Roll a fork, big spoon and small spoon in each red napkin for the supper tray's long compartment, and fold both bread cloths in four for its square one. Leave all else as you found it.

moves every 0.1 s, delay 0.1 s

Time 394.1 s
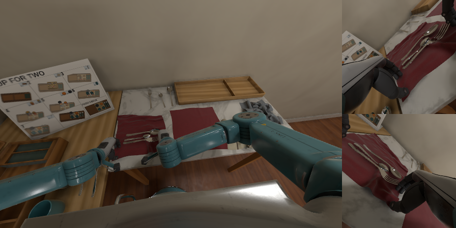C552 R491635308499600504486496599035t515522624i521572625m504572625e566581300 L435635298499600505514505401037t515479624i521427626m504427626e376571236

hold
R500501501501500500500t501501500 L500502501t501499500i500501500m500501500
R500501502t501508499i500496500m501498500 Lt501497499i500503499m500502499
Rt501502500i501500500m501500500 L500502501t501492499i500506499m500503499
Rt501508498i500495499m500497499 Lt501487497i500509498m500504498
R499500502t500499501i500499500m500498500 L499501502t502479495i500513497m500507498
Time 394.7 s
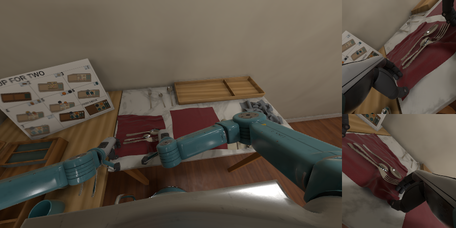C552 R491635308499600504486496599030t515526624i521570625m504571625e566581300 L435635298499600505514505401030t515475623i521431625m504429625e376571237

Rt500503500i500497500m500499500 Lt502479493i500514496m500508498
R500500501t501512497i500492498m500496499 L500500501501500500500t501488497i500508498
R500501501t500499501i500499501m500497501 Lt500499501i500501501m500503501
Rt500502500i500499500m500499500 L500500501t499506503i500497502
R500500501t499493502i500503501m500500501 L500500502t499507503
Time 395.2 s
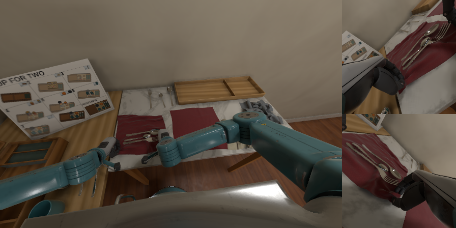C552 R491635309499600505486495599019t516532623i521565625m504567625e566581300 L435635298499600506514506401002t517457620i521443623m504437623e376571236

R500500501t499495501 Lt499506503i500498501m500501501
Rt499497501i500500501m500498500 Lt499505502
R500501501501500500500t500502500i500499500m500499500 L500500501t499505501i500498501m500499500
R500501501t501510498i500494499m500497499 Lt499507501i500495501m500497500
R500501501t500499500i500499500m500499500 L500500501t500508502i500494502m500496501
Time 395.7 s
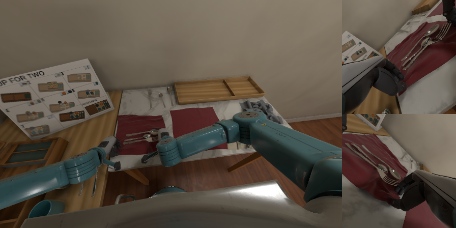C552 R491635309499600505486495599021t515530624i521565625m504566625e566581301 L435635299499600506514506401011t515465623i521440624m504438624e376571237

Lt500507502i500495501
L500501500t500506501
Rt500495501 Lt500506501
Rt500496501i500501500
Lt500505501
Rt500496501
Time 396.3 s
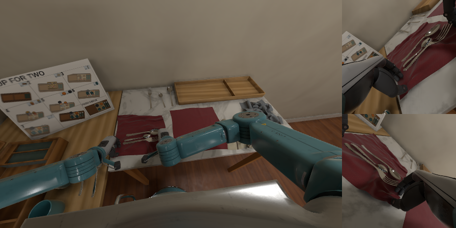C552 R491635310499600505486495599021t515529624i521565625m504565625e566581301 L435635300499600506514506401023t515472624i521434625m504434626e376571237

R500501500498500500500e499497503 L500503500499500500500
R500501501497500500500t500500501i500498500m500498500 L500503500498500500500t500501501i500502500m500501500
Rt500505499i500497499m500499500 L499503500t501497499i500503499m500502499
R500501502t501514497i500492498m500496499 L499503501t500499500i500501500m500501500
Rt500501500i500500501m500499500 Lt500499500
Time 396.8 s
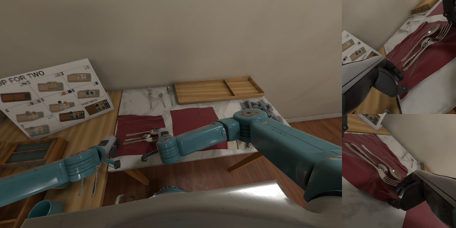C552 R491635310499600503486497599015t515533624i521562624m504564625e566580302 L435635300499600504514504401020t515471624i521436625m504436625e376571238

Rt500499501i500501501m500498500 Li500501500m500502500
R500500501t500498501i500502501 L499503502t501496499i500504499
R500500501t500505499i500496499m500498500 L499503502t502484495i500511496m500506497
R499501501t500498500i500499500m500500501 Lt503474490i499517494m501509496
Rt500499500i500499500m500499500 Lt503475490i499516494m501509497
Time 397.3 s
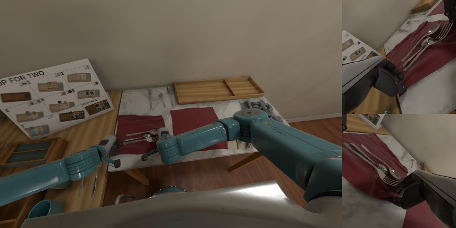C552 R491635310499600503486497599010t515536623i521560625m504561625e566579301 L435635300499600504514504401000t516458620i521445622m504441623e376571238

R500500501t500501500i500499500 L500500501t502481491i499513495m500507498
R500500502t501507499i500496499m500498499 L500500502t502482492
Rt501508498i500495498m500498499 Lt502486494i500512496
Rm500498499 Lt501491497i500509497m500501501
Rt500501500i500499500m500499500 Lt501496499i500506498m500500501
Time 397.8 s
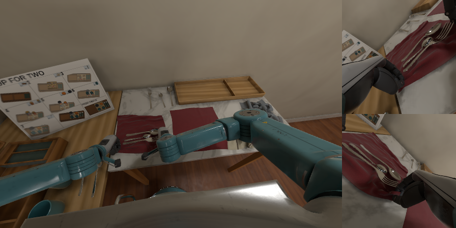C552 R491635311499600503486497599002t516541622i521556624m504560624e566579302 L435635301499600504514504401000t516456620i521445623m504446622e376571238

Rt499498501i500501501 Lt500499501i499504500m500499502
Rt499497501 Lt500501501i499502500
Lt500503501i500501500m500499501
Lt500503501
Ri500501500 Lt500503502i500500501m500499501
Rt500499500 Lt500503502i500499501
Rt500498501 Lt500504502
Rm500501501 Lt500503501
Rt501506499i500496499m500498500 Lt501496498i500505498m500503499
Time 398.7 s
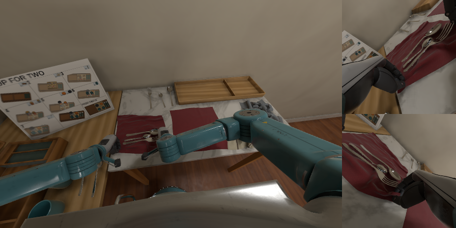C552 R491635311499600503486497599006t515537624i521558625m504559625e566579302 L435635301499600504514504401000t515459623i521445625m504444625e376571238

R500500501t500500501i500500501m500499501 L500502501t502484493i499512495m500507497
Rt500502501i500498501m500495500 L500501501t504474487i499519491m501510495
Rt499501501i500498501 Lt504473486i498520490m501509495
Rt500504500i500495500m500495500 Lt505473486
Rt500505500i500495500m500495500 Lm500508496
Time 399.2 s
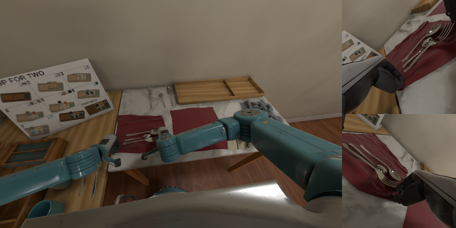C552 R491635311499600503486497599000t515540625i521555626m504555625e566579302 L435635301499600504514504401000t515457622i520446624m505448623e376571238

Rt500505500i500494500m500495500
Rt500506500i500493499m500494500 Lt504473486i497520490
Rt500506498m500497499 Lm501508496
Rt502521492i498485494m500492496
R500501500t504535484i496476489m501487493
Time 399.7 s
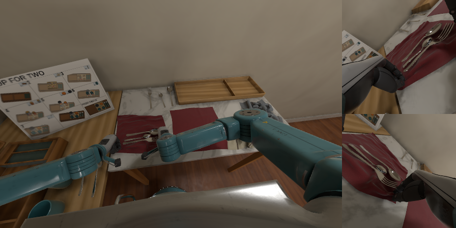C552 R491634311499600503486497599000t515540626i522552626m504551627e566579302 L435635301499600504514504401000t515456622i521447625m504449623e376571238

R500500501499500499500t505541480i496473486m501485492 L499499501499500499500
R500498501 L499498501t504473486i498521490m501509496
R500496501499500500500 L500496501499500500500
R499495501 L500494501499500500500e499495505
R500494502499500500500 L500494502499500500500t505472485i498521489
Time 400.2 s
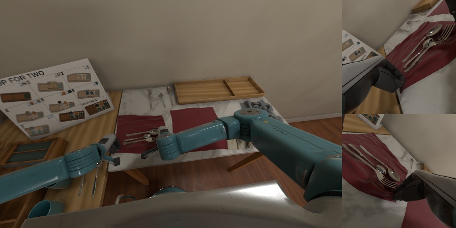C552 R491633311500600501486499599000t515543626i522552626m505550627e566579302 L435634301500600502514502401000t515457622i521448625m505449624e376571238

R500495501 L500495502499500500500
R500496500499500500500 L500496501499500500500
R499498500499500500500
L500499500
hold
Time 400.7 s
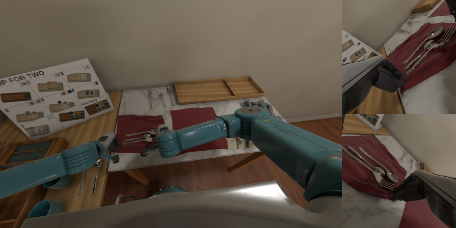C552 R491632312500600500486500599000t515543626i522552626m506550627e566578303 L435632302500600501514501401000t515457623i522448625m505449624e376569240

hold
hold
hold
hold
hold
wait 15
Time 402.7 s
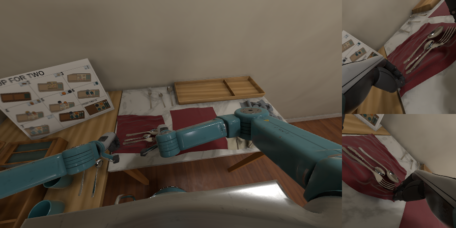C552 R491632312500600500486500599000t515543626i522552626m506551627e566578303 L435632302500600501514501401000t515457623i522448625m505449624e376569240

hold
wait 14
R501499500 L500500501
R502498501 L499499501
R502498502 L499498502
R502498502 L499497502
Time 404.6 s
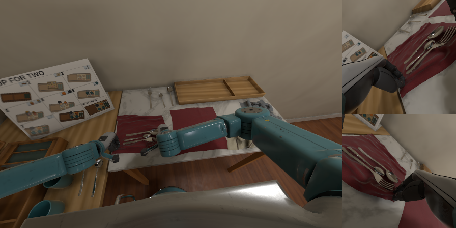C552 R491631312500600500486500599000t515543626i522552626m506551627e566578303 L434631302500600501514501401000t515457623i521448625m505449624e376569240

R503498502 L499497503
R503498502 L499497503
R503498502 L499498503
R503497501 L499498502
R503497501 L499497502
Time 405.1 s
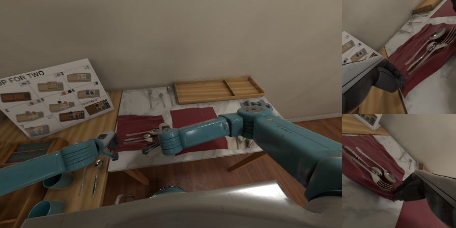C552 R493630313500600500486500599000t515543626i522552626m506551627e568577303 L434630303500600501514501401000t515457623i521448625m505449624e375568241

R503498502 L499497503
R503498502 L499497503
R503498502 L499498502
R502498501 L499498502
R502499501
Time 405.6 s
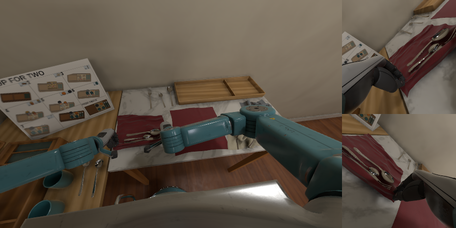C552 R494629314500600500486500599000t515543626i522552626m506551627e570576303 L433629305500600501514501401000t515457623i522448625m505449624e375568241

R501499501
L499500500
hold
hold
hold
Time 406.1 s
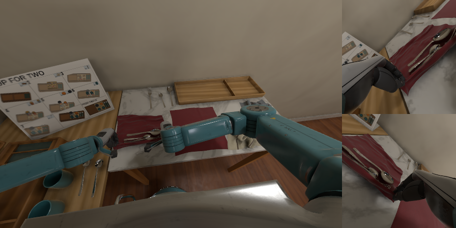C552 R494628314500600500486500599000t515543626i522552626m506551627e570576304 L433629305500600501514501401000t515457623i522448625m505449624e375568241

hold
R500500501 L500500501
R500500503 L499499503
R500499505 L499499505
R500498506 L499498506
R500498507 L499498507
